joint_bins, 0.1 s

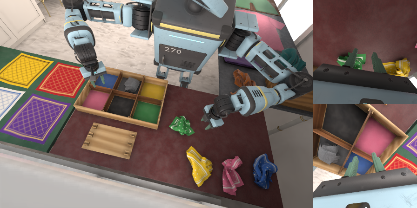R joints 126 86 -109 126 87 -85 -5, 358 -411 154, 1 0 -100, 70 -72 1, 40. L joints 109 50 -103 119 81 -77 8, 415 218 86, 0 0 -100, 89 47 0, 42. Torso joints 447. Base. Camera 785 -43 793, -51 -4 -86, -22 97 9

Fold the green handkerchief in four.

128 128 128 128 128 128 128 93 127 122 128 123 128 128 117 98 128 128 128 128
